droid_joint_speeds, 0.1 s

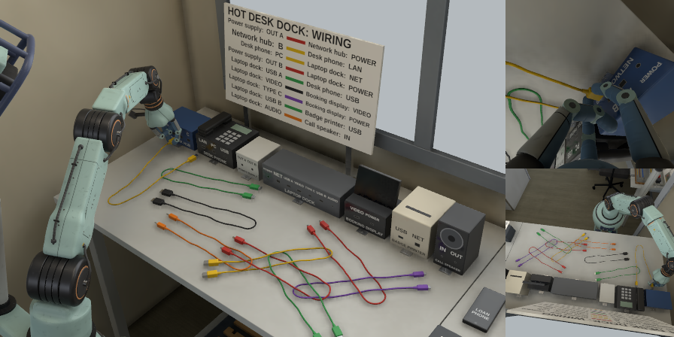R joints -31 34 56 -16 68 36, 606 294 48, 22 -3 -98, 98 -3 22, 21, tips 0 28 102, 12 4 147, -13 4 148. Torso joints 41. Base. Camera -504 -1129 1179, 59 56 -58, 65 -75 -7

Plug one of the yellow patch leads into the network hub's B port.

[0.00, 0.06, -0.10, 0.00, 0.04, -0.01, 0.96, 0.000, 0.000, 0.000, 0.000, 0.000, 0.000, 0.000, 0.000, 0.000, 0.000, 0.000, 0.000, 0.00]
